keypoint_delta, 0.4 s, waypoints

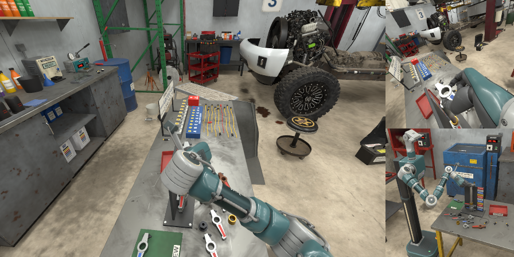R -16 386 444, -40 64 66, 86 -1 52, 17, tips 16 25 124, 15 69 125, 6 45 62, -10 43 56, -22 42 51. Base. Camera 1509, 0 55 84, 100 0 0

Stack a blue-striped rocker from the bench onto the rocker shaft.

R477528501515499511489498495t503526492i504474491m500499501r500500500l500500500 B500500500
